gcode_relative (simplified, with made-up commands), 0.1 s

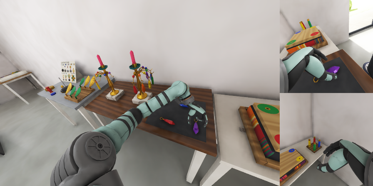R 410 -401 481, 45 35 -82, 62 -78 0, 36, tips 12 15 105, 18 63 106, 4 64 106. L 530 171 46, -43 -22 -88, -46 89 1, 33, tips 13 -8 105, 13 -70 105, 5 -37 62. Base. Head 52 27. Camera 186 71 511, 42 70 -58, 76 -62 -20

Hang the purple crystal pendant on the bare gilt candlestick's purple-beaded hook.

T2 G91 G1 X0.1 Y0.1 Z-2.8 A-0.1 B-0.2 C-0.3 S32.1
T2 M100 (index) 0.0 1.3 0.0
